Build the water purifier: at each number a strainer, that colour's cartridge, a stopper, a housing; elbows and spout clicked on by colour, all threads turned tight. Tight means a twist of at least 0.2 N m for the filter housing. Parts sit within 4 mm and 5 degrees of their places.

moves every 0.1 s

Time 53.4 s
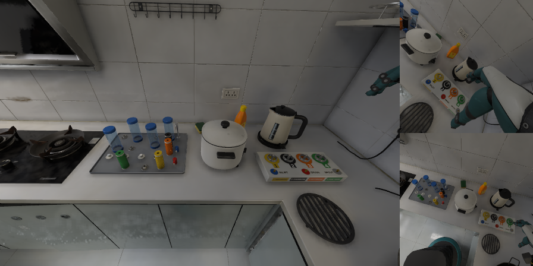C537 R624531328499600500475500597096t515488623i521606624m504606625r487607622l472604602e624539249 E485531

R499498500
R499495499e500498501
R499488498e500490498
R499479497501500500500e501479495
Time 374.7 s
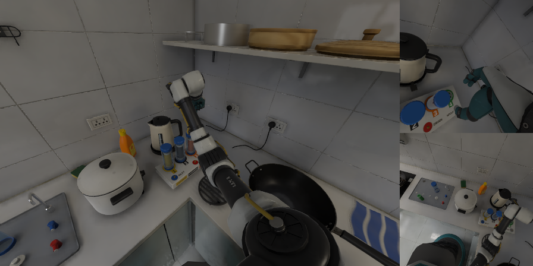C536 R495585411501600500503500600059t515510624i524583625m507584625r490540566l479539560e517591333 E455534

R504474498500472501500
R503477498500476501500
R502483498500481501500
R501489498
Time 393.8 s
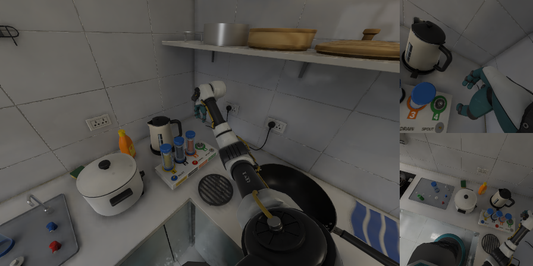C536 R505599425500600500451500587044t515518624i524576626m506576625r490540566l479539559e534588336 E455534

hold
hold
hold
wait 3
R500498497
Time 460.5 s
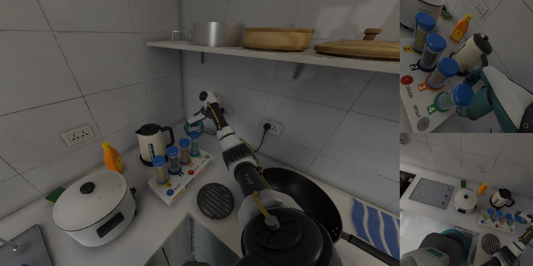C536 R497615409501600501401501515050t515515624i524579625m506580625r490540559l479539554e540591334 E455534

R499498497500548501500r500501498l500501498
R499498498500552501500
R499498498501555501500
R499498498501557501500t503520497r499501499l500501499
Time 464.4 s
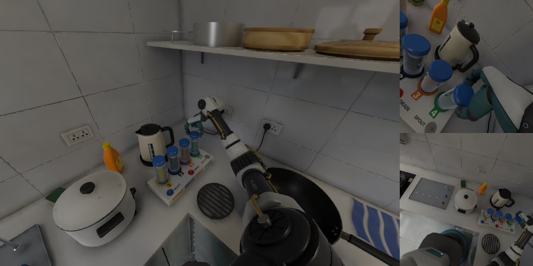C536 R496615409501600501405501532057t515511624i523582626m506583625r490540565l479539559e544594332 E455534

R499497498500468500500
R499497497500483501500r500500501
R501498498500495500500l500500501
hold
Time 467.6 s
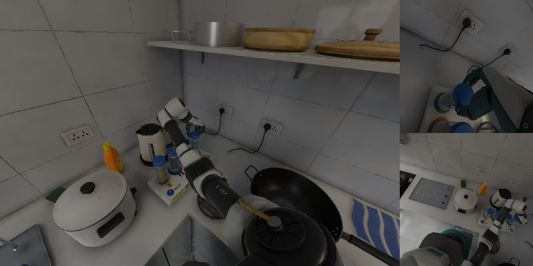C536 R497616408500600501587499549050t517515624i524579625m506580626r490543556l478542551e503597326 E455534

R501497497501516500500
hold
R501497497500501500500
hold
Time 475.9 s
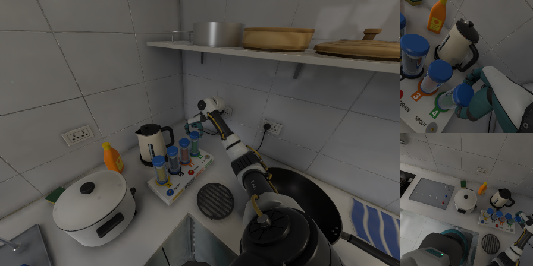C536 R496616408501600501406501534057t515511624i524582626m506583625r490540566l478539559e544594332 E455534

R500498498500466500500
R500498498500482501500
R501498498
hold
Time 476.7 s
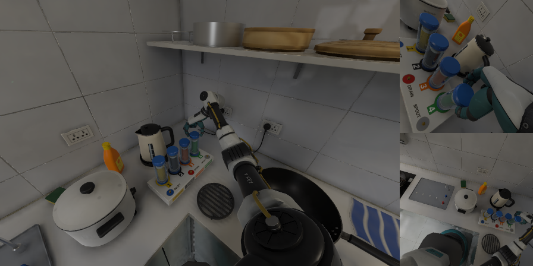C536 R496616408500600501400500503056t515511624i524582626m507582625r490540566l478539559e536589335 E455534

R500498499500482500500
R500498499500476500500t499505500i500495500m500498500
R500498498500479500500t499505500i499498500m500498500
R500498497500487499500t499513498i499494499m500494498r500500498l501501498
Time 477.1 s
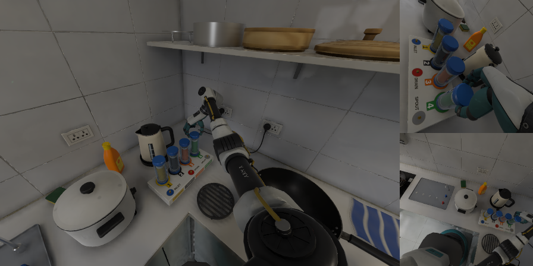C536 R496616409500600501403500477053t516513625i524580626m506580626r490540566l478539559e527579339 E455534

Rt499521497i499491499m500491498r500500497
Ri499490499l501501497
R500498497501506500500t499522497i499489499m500490498r500500497
R500498497501515500500r500500497l500500498
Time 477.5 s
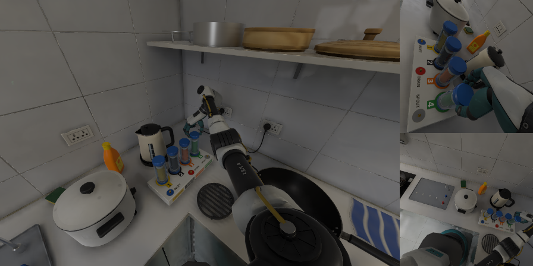C536 R496616409501600501403501475050t516514624i524579626m507579625r490540563l479540557e525577339 E455534

R500498497501524500500t500521496l500500498
R500498498500533501500r500500497l500500498
R500498498500539501500
R500498498500544501500t502521496r500501497l500501498
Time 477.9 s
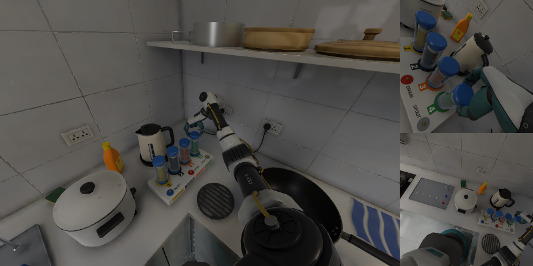C536 R496616409501600501401501514050t515514624i524579626m507580625r490540559l479540554e539591334 E455534

R500498497500547501500
R499498497501550501500
R499498498501553501500m499489497r500501498l500501498
R499498498501555501500
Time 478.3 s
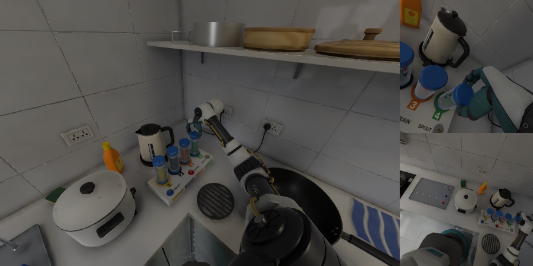C536 R496616408501600501429500571050t514515624i524579626m507580625r490541557l478541552e548600327 E455534

R500498498500557501500
R500498498500557501500r499501499
R501498498500557501500
R501498498500557501500
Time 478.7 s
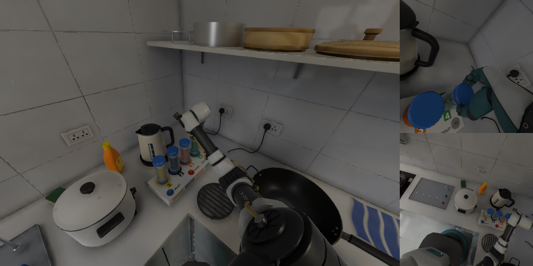C536 R496616408500600501495499600050t515515624i524580626m506580625r490542556l478542551e533609323 E455534

R501498498500557500500
R500497498500553499500
R501497497500543499500
R501497497501534499500
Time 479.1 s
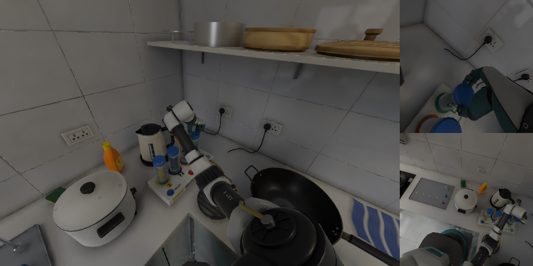C536 R497616408500600501559499581050t513515624i525580626m507581625r490542556l478542551e513606323 E455534

R502497497500530500500t505520497i498488498m499487498r500501500
R502497497500530500500
R502497496500527500500t508520497m499487497
R502498496500523500500
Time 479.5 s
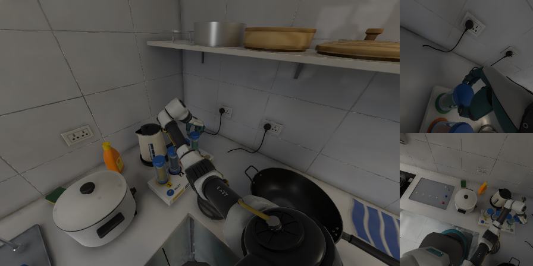C536 R497616408500600502584499554049t510515624i526578626m507580626r490543556l478542551e505599325 E455534

R501498497500519500500t512521497
R501498497499515500500
Rt516521496i495489498
Rt517521496m499490498
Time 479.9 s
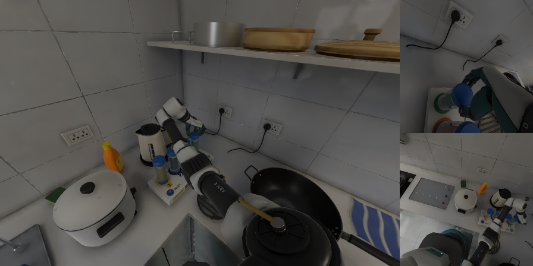C536 R497616408500600502593499538048t509515624i526578625m507578625r490543556l478542551e501594327 E455534

R499498499500502500500
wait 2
R500497499t515518497i497490498m498492498
R500496499t506507500i499496500m499496500
R500495499t500499500i500501500m500501500
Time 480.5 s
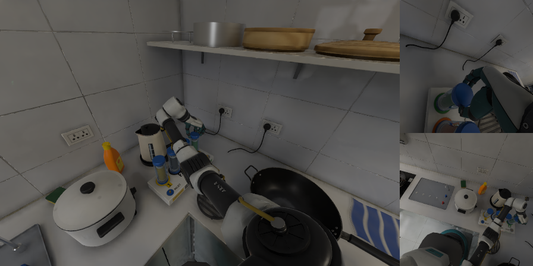C536 R497616408501600501593499538050t509515624i525579625m506579625r490543556l478542551e501594327 E455534

R500493498t500497500i500503500m501503500
R500485497500501500500t500496500i500504500m501504500
R500477495500498499500
R500477495500489498500t501497500r500499501l500500501
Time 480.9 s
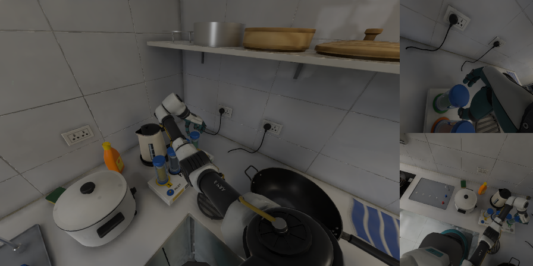C536 R497611408501600502592498539057t509511624i525583625m507583625r490543556l478542551e500593327 E455534

R500484495500479496500t503499500m499500500r500497503l501498503
R501491495499472494500t505500501i499500500r500498506l500499503
R500492494499470494500r500500505l501498505
R500493493500470494500t503500501r500500503l500499503
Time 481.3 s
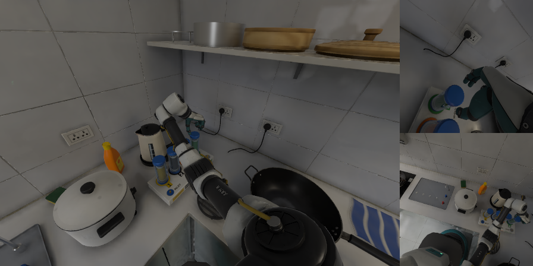C536 R497607406507600502573493568058t513510625i524584625m506583625r490541561l478540555e504599325 E455534

R499493493500470494500t502500500r500500502
R500493493500471494500r500500502l500500502
R500492493500471494500r500500502
R500493493500470494500r500500502
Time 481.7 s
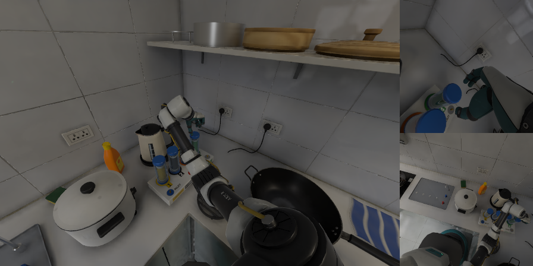C536 R497605405514599506540489591058t515510625i524584625m506583625r490541564l478540558e511606323 E455534

R500494492499470494500r500500502l501500502
R500493493499470494500
R500493492499471494500r500499501
R500493493500470495500r500499501
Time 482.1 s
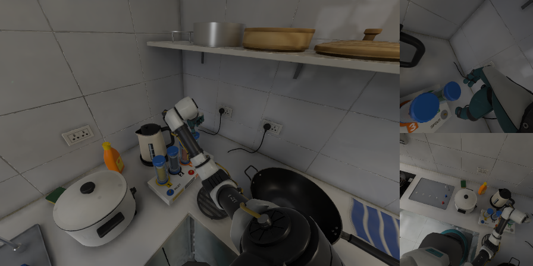C536 R497603403518598512501488599058t515510624i524584625m506583625r490540566l479539559e520610322 E455534

R501493492500470495500
R501493492500470494500
R500493492499471494500
R500494493499471494500
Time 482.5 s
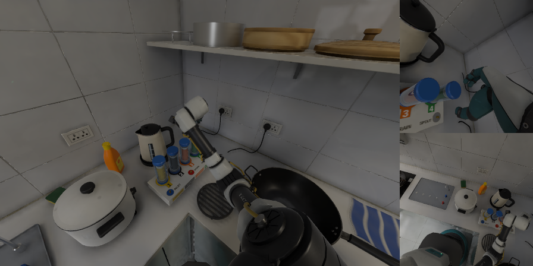C536 R497601401520596519462490592058t515510624i524584625m506583625r490540566l479539560e533610323 E455534

R500493493499470495500
R501493493500470495500
R501493492500470495500
R501493492499471495500
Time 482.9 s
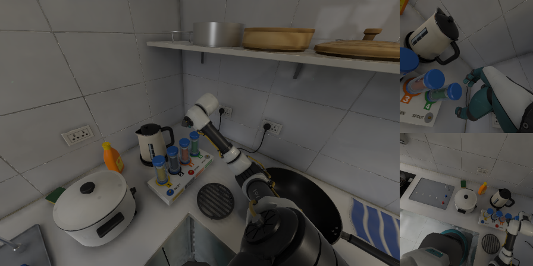C536 R498599398518595526428495569058t515510624i524584625m506583625r490540566l479539560e550603325 E455534

R501493493499472495500
R500494495499476496500
R500495496500481497500
R500497497500490498500
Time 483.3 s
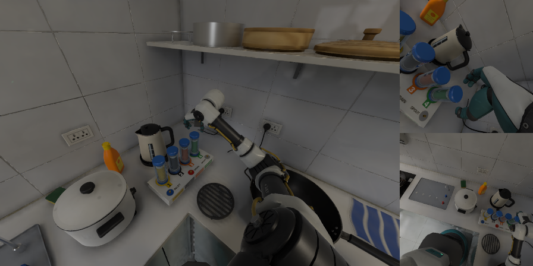C536 R498598397515594531411500545058t515510624i524584625m506583625r490540566l479539560e561594326 E455534

R500497498500496499500
hold
hold
hold
B499501502
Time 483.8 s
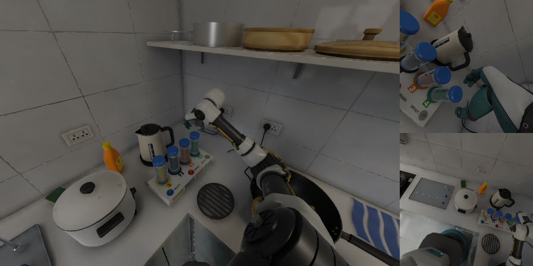C536 R498598397515594531410500544058t515510624i524584625m506583625r490540566l479539560e562593326 E455534

B497504509
B494509520
B491514531
B488519541
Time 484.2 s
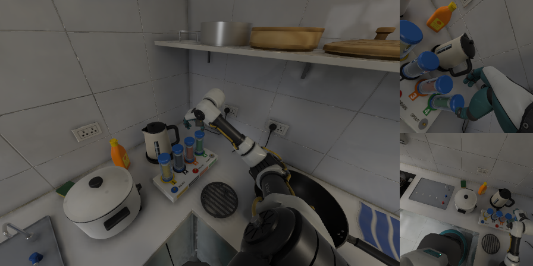C536 R498598396515594530410500544058t515510624i524584625m506583625r490540566l479539560e561593325 E455534

B486523550
B483527558
B480530565
B478533572
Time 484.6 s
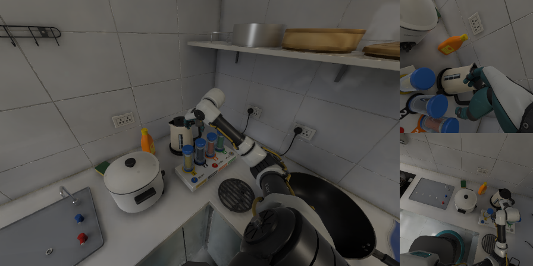C536 R498598396515594531410500544058t515510624i524584625m506583625r490540566l479539560e562593326 E455534

B477534576
B475536579
B474537582
B474537584
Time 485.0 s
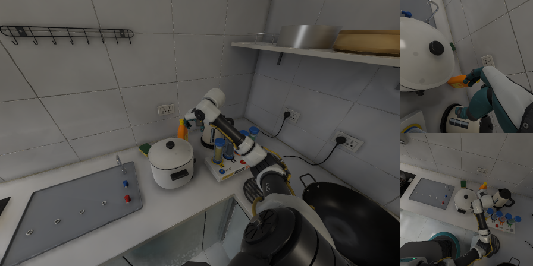C536 R498598397515594530410500544058t515510624i524584625m506583625r490540566l479539560e562593326 E455534

B475536581
B475536580
B476535577
B478532573
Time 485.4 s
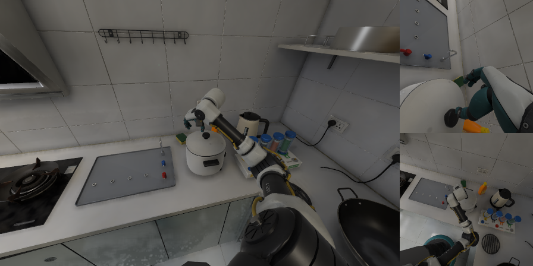C536 R498598397515594531410500544058t515510624i524584625m506583625r490540566l479539560e562593326 E455534

B480529565
B482526558
B485523550
B489519540
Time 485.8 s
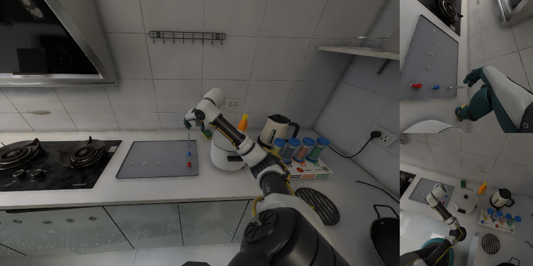C535 R498598397515594531410500544058t515510624i524584625m506583625r490540566l479539560e562593327 E455534

B492514530
B494509520
B497504510
hold
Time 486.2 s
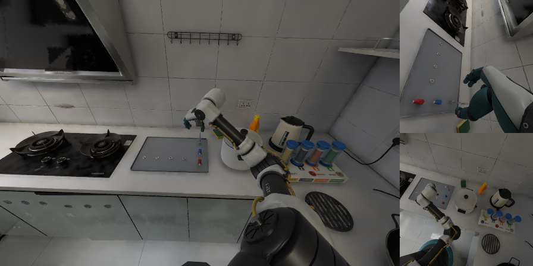C535 R498598398515594531410500544058t515510624i524584625m506583625r490540566l479539560e563593327 E455534

hold
hold
hold
hold
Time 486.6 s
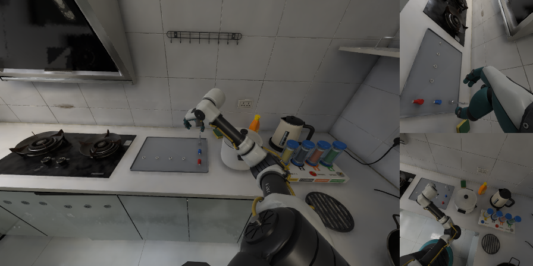C536 R498598397515594531410500544058t515510624i524584625m506583625r490540566l479539560e562593326 E455534

hold
hold
hold
R501509499t500509500i500491500m500490500
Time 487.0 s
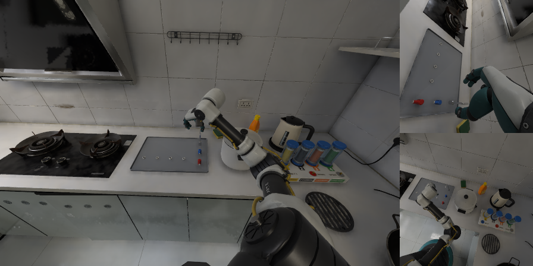C536 R498598397515594531410500544058t515510624i524583625m506583625r490540566l479539560e562593327 E455534

R502522499t500512500i500488500m500488500
R504537499i500488500m500488500
R505546499500501500500t500505500i500494500m500494500
R506552499t500503500i500496500m500497500
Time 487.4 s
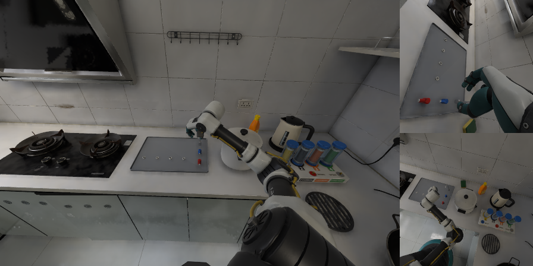C536 R500613397516594530411500545034t515522625i524571626m506570626r490540566l479539560e567595323 E455534

R506553499t500503500
R506553500t501504499i500496499m500497499r500500499
R506553500500501500500t500501500i500499500m500499500r500501500
R506553500t500501500
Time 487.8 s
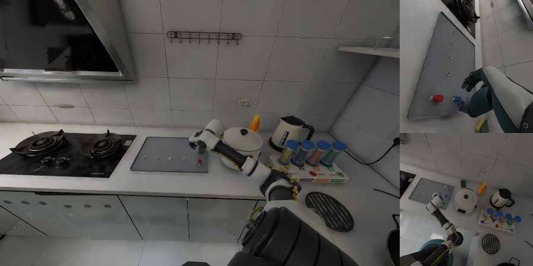C536 R502634397516594530411500546028t515525624i524568625m506568625r490540566l479539560e569602316 E455534

R505550499m500501500
R504542499
R503530499r500499500
R502516499
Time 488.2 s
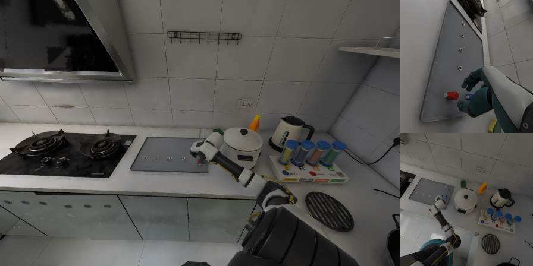C536 R504649397516594530411500546029t515525624i524569626m506569625r490540566l479539560e567610311 E455534

hold
hold
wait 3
R500497500
hold
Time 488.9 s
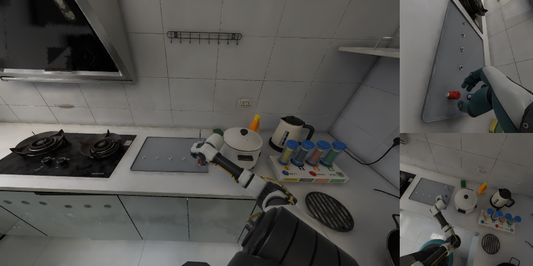C536 R504650398516594530411500546029t515525624i524569626m506569625r490540566l479539560e566611310 E455534

hold
hold
R500505499
R500511498
R500517498
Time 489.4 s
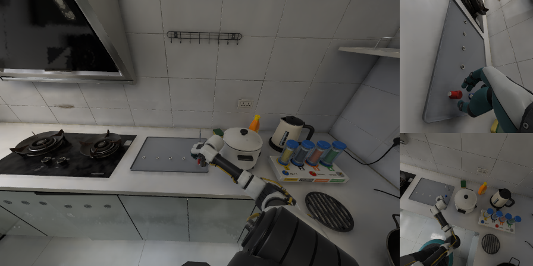C536 R504653398516594530411500546029t515525624i524569626m506569625r490540566l479539560e566612309 E455534

R499516498
R499511499
R500504499
hold
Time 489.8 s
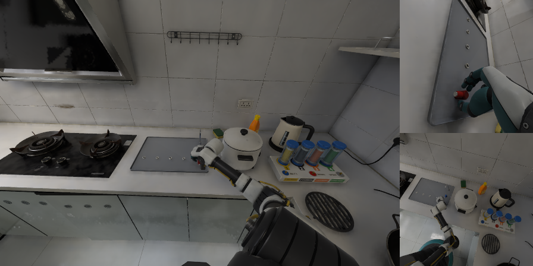C536 R504657398516594530411500546029t515525624i524569626m506569625r490540566l479539560e564615308 E455534

hold
hold
Rt500505500i500494500m500495500
hold
Rt500505500i500494500
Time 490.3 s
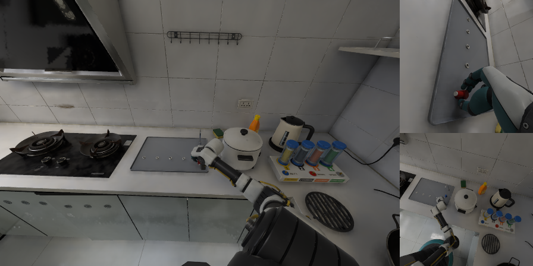C536 R504657397516594530411500546020t515529624i524564626m506565625r490540566l479539560e564615308 E455534

Rt500505500i500494500m500495500
Ri500494500m500495500
Rt500499500i500499500
Rt500505498i499497498m500499499
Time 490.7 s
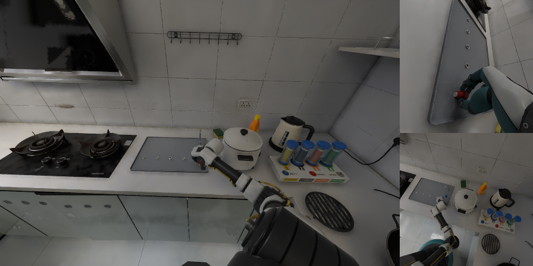C536 R504657398516594530411500546018t515529625i524561626m506561626r490540566l479539560e564615308 E455534

Rt501512497i499494498m500497498r500501498l500500498
Rt502519494i498491497m500494497r500500497
Rt502518494m500493497l501500497
Ri498490497m499492497r500500497
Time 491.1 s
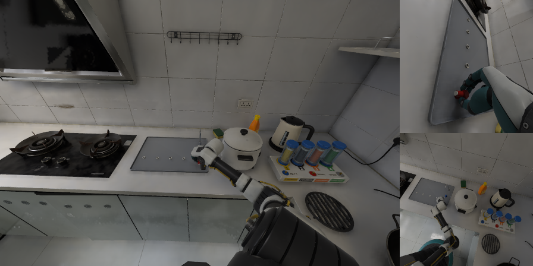C536 R504657397516594530411500546014t515532624i524561626m507562625r490540563l479540557e564614308 E455534

Rr500500497l501501498
R499496499t501516495l500500498
R499493499r500500497l500500498
R500488499
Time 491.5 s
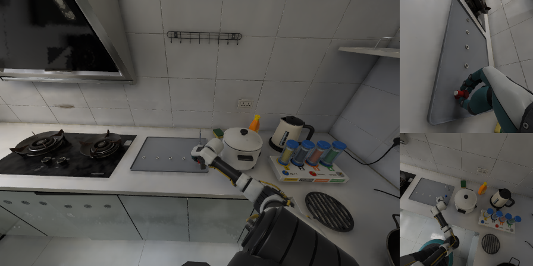C536 R504656397516594530411500546014t515532624i524561626m506562625r490540560l479540555e564614308 E455534

R500485499r500501497l500500498
R500479499
R500473499r500501498l500501498
R499461499
